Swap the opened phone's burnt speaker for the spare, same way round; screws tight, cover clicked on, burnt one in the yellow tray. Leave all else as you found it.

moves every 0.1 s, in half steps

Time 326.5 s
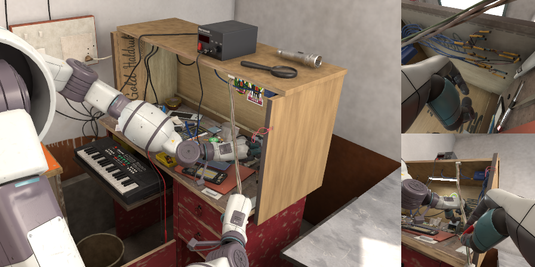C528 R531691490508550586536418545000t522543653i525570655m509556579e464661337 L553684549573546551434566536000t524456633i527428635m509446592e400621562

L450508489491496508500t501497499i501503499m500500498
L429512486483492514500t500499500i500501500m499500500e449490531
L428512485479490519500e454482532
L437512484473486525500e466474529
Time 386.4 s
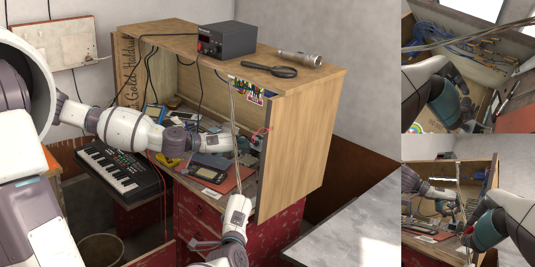C528 R531691490508550586536418545000t522542653i525569655m509556579e464661337 L542682550569555547428562531000t524456633i527429635m509446593e375642557

L571514499517500479500e548572409
L566528491512500485500
L545522488
hold
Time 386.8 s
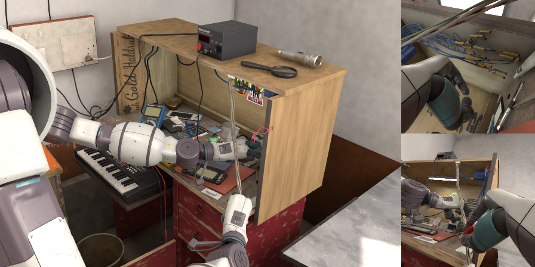C528 R531691490508550586536418545000t522542653i525569655m509556579e464661337 L553685549573546551434566536000t524456633i527429635m509446593e384652542

hold
hold
L471504495494498506500
L443508489489498512500
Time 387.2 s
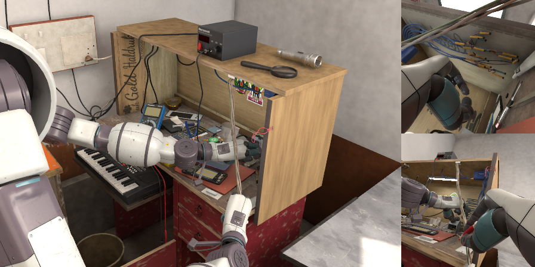C528 R531691490508550586536418545000t522542653i525569655m509556579e464661337 L551685549572547551433565535000t524456633i527429635m509446593e383653542

L428512485485496517500
L433508484481494519500e460452567
L440514482475494528500e482422583
L448520482470492534500e498410582
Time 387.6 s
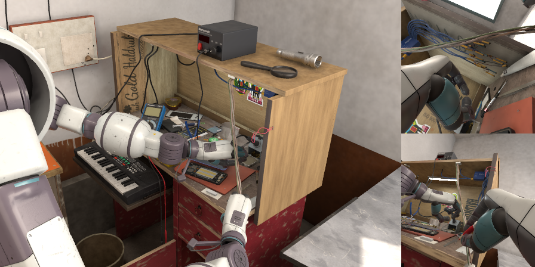C528 R531691490508550586536418545000t522542653i525569655m509556579e464661338 L535688545561566544421558522000t524456633i527429635m509446593e373645554

L456522481466490539500
L461526477462490541500
L469524477462490541500
Rt502509498 L476524475462490541500
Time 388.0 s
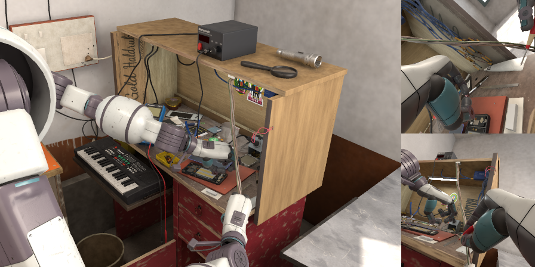C528 R531691490508550586536418545000t522542653i525569655m509556579e464661338 L527695539537588529407538504000t524456633i527429635m509446593e377630565

L484526479463490543500e555428529
L491528482462490541500e559432521
L497532492462490541500
L504536499464490540500
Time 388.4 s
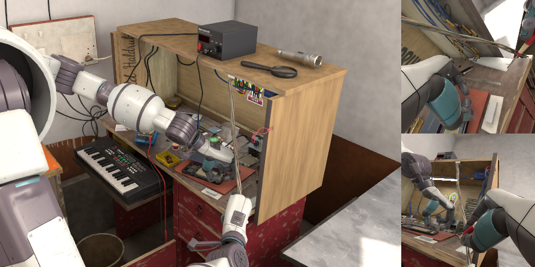C528 R531691490508550586536418545000t522542653i525569655m509556579e464661338 L523702535509599506401510491000t524456633i527429635m509446593e387618569

L508524505474492529500
hold
hold
hold
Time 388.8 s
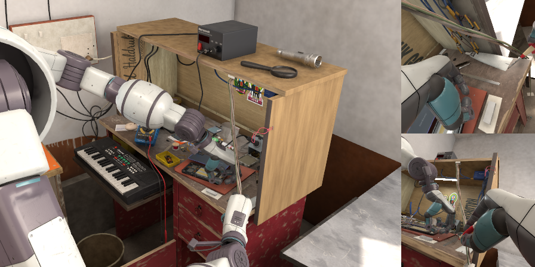C528 R531691490508550586536418545000t522542653i525569655m509556579e464661338 L524705535500600498401500488000t524456633i527429635m509446593e393614568

hold
L500500500
L501500497
L505502492500502500500
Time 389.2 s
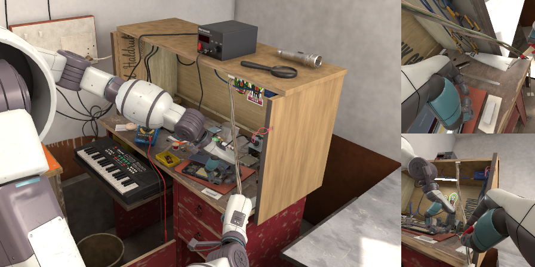C528 R531691490508550586536418545000t522542653i525569655m509556579e464661337 L524704535500600498401500488000t524456633i527429635m509446593e393614568

L507502486497504499500
L508504483497506499500
L506504487
L505506492
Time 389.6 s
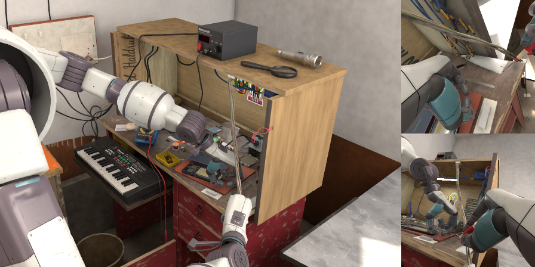C528 R531691490508550586536418545000t522542653i525569655m509556579e464661337 L525705532500600497400500492000t524456633i527429635m509446593e395615567

L501504497500502500500
hold
L500500500
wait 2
L500502500
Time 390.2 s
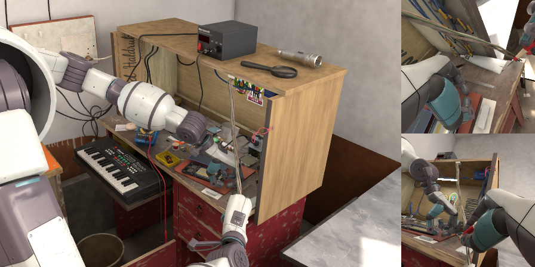C528 R531691490508550586536418545000t522542653i525569655m509556579e464661337 L525706532500600497400500492000t524456633i527429635m509446593e395615567

L500504500
L500506500
L500506500
L500506500
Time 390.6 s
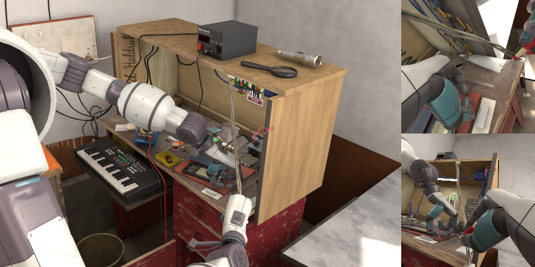C528 R531691490508550586536418545000t522542653i525569655m509556579e464661337 L525707532500600497400500492000t524456633i527429635m509446593e395616567

hold
L500504500
hold
L500504500
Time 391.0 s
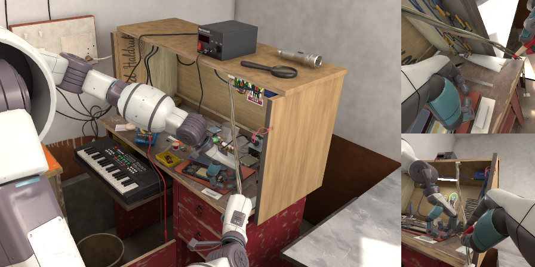C528 R531691490508550586536418545000t522542653i525569655m509556579e464661337 L525708532500600497400500492000t524456633i527429635m509446593e395616566

hold
L500504500
L500504500i500499500
L500500500
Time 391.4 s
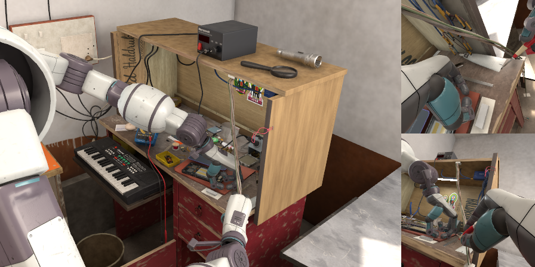C528 R531691490508550586536418545000t522542653i525569655m509556579e464661337 L525708532500600497400500492000t524456633i527429635m509446593e395616566

Li500499501
hold
hold
hold
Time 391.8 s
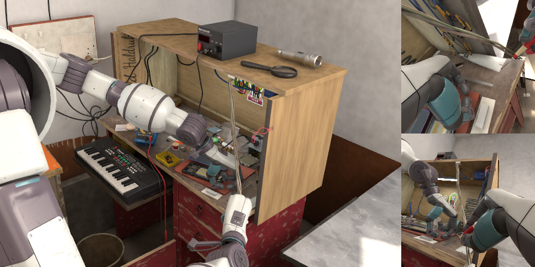C528 R531691490508550586536418545000t522542653i525569655m509556579e464661337 L525708532500600497400500492000t524455633i527429635m509446593e395616566

Li499499501
Lt500499500i499500500
Lt500496500i500504500
Lt500495500i500505500
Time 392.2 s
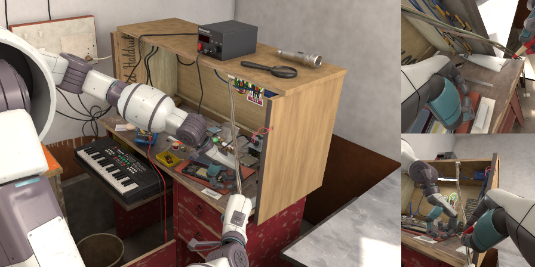C528 R531691490508550586536418545000t522542653i525569655m509556579e464661337 L525708532500600497400500492000t524455633i527429635m509446593e395616566

hold
Lt500496500i500504500
Lt500499499i500502499m500500499
Lt501499499m500500496
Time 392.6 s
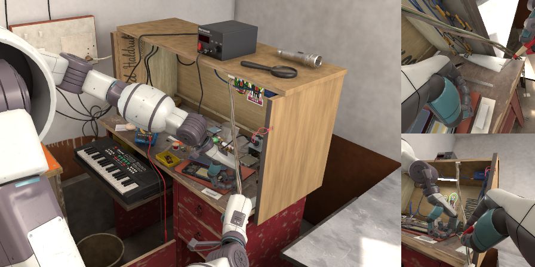C528 R531691490508550586536418545000t522542653i525569655m509556579e464661337 L525707532500600497400500492000t524451633i527433636m509446593e395616566

Li501502499
Lm500500496
Lt500498499i500502499m500500496
Lm500500496
